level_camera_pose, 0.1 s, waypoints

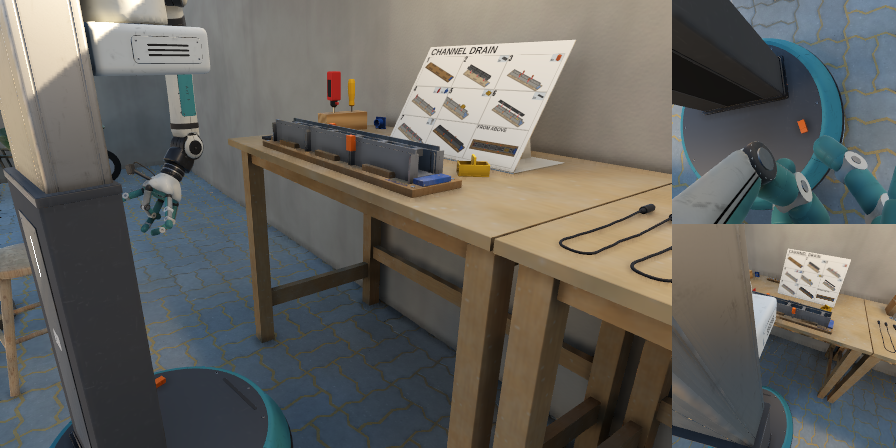R -518 400 1112, -37 74 -57, 28 67 69, 43, tips 0 28 100, 113 -37 129, 18 25 147, -18 25 146, -113 -37 129. Base. Camera 1100, 0 34 94, 100 1 0
R371600528463574443528567569043t500500500i500500500m500500500r500500500l500500500 B500500500

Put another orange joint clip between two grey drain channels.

R374610515462572442536569563043m501500501r499500501l501500500
